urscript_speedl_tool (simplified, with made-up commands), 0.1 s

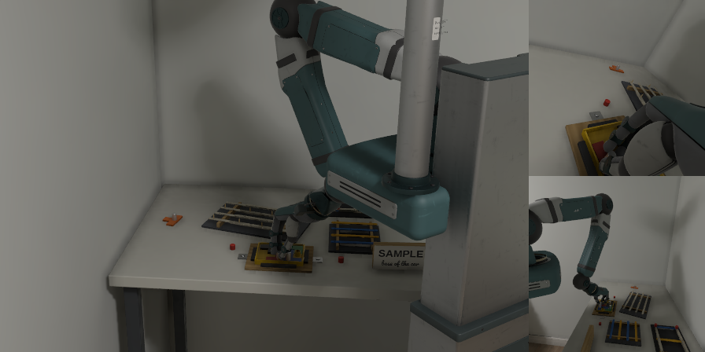R 35 732 1431, -26 96 -9, -54 -6 84, 6, tips 15 35 124, 21 56 126, 4 56 126. Camera 768, 0 36 93, 100 0 0

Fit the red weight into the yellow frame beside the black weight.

speedl(in_tool([0.023, 0.005, -0.079, 0.00, 0.00, 0.00]), a=5)
rq_move(221)
set_thumb([-0.001, -0.015, 0.002])
set_index([0.000, 0.014, 0.002])
set_middle([0.000, 0.013, 0.002])
